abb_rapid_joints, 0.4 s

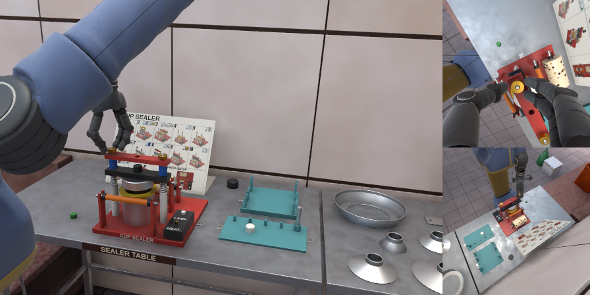R joints 135 29 -128 128 -56 22 -148, 596 -122 265, 1 0 -100, 88 -48 1, 30, tips 0 -27 177, 15 25 178, -15 26 178. Torso joints 611. Base. Camera -452 -700 659, 93 20 -32, 22 -97 4
MoveAbsJ [135.4,28.6,-128.1,127.9,-56.4,22.5,-148.4], vmax, fine, tool0;
g_MoveTo 30.3;
Set_thumb [0.0,-27.0,176.8];
Set_index [15.2,25.5,178.1];
Set_middle [-15.2,26.1,178.3];
Set_torso [611.4];
Set_base [0.0,0.0,0.0];

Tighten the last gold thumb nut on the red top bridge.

MoveAbsJ [135.7,28.4,-128.7,127.9,-55.9,22.7,-155.6], vmax, fine, tool0;
g_MoveTo 30.9;
Set_thumb [0.0,-27.6,176.8];
Set_index [15.2,25.6,178.1];
Set_middle [-15.2,26.2,178.5];
